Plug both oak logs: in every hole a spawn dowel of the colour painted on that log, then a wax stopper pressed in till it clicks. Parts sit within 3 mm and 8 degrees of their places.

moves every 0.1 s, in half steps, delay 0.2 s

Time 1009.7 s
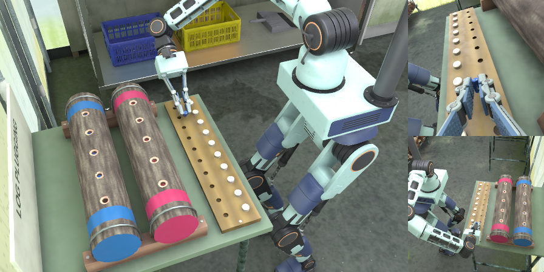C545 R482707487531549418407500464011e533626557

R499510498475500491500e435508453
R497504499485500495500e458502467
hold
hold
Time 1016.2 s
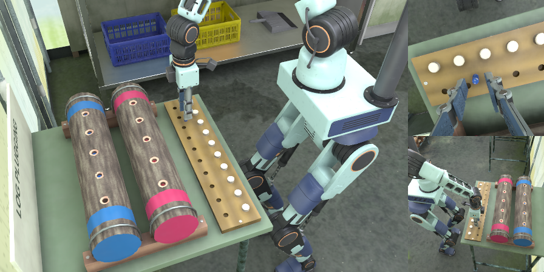C545 R484705484500600500536500407034e529570523

R500510500
R500506500
R500504500
hold
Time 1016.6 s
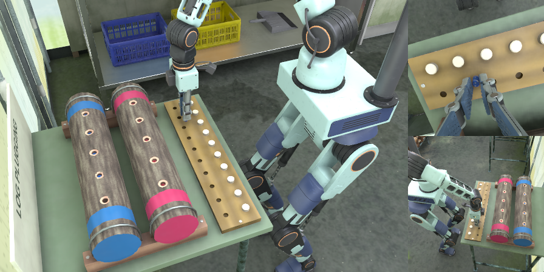C545 R484707484500600500536500407011e528571523

R500504500500500500497
R500502500500500500497
R500490500500500500497
R500474500500500500497
R499446498500500500504
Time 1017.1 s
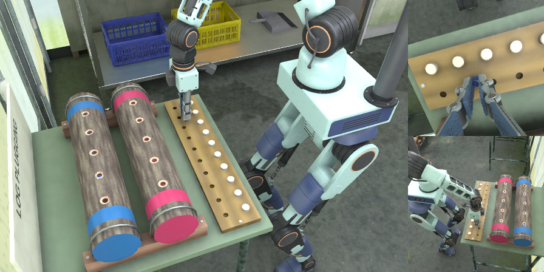C545 R484707484500600500536500407011e528571523

R498422496
R494404492e551456488
R489398485e548460480
R480400473
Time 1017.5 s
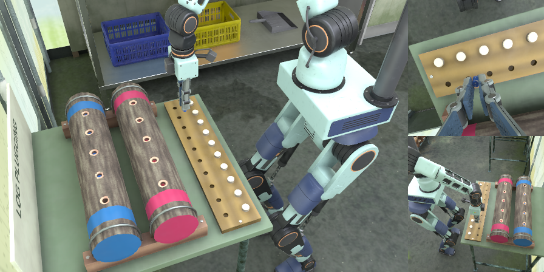C545 R483691483499600500536500407011e538563522

R472410464
R467432457
R467454457
R473476466
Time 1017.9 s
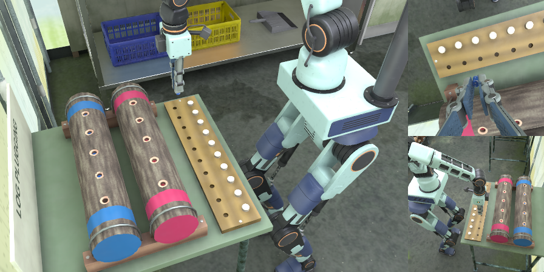C545 R477672476500600500536500407011e542558517

R482488477
R492496490
R497498497
hold
